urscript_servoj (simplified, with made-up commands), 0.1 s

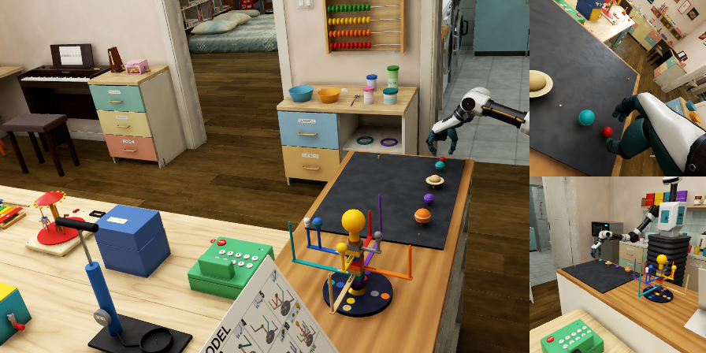R joints 30 17 73 25 -68 -16, 594 -346 65, 0 0 -100, 98 17 0, 40, tips 15 19 124, 24 74 126, 6 74 126, -10 40 66, -21 39 60. Torso joints 443. Base. Camera 94 1287 894, 56 -68 -46, -81 -58 -13
servoj([0.5317, 0.3011, 1.2701, 0.4359, -1.1858, -0.2803])
rq_move(147)
set_thumb([0.015, 0.019, 0.124])
set_index([0.024, 0.074, 0.126])
set_middle([0.006, 0.074, 0.126])
set_ring([-0.010, 0.040, 0.066])
set_little([-0.021, 0.039, 0.060])
set_torso([0.443])
set_base([0.000, 0.000, 0.0000])

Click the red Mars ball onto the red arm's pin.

servoj([0.5292, 0.2992, 1.2740, 0.4289, -1.1864, -0.2689])
rq_move(146)
set_index([0.024, 0.075, 0.126])
set_ring([-0.010, 0.041, 0.066])
set_base([0.000, 0.000, -0.0003])
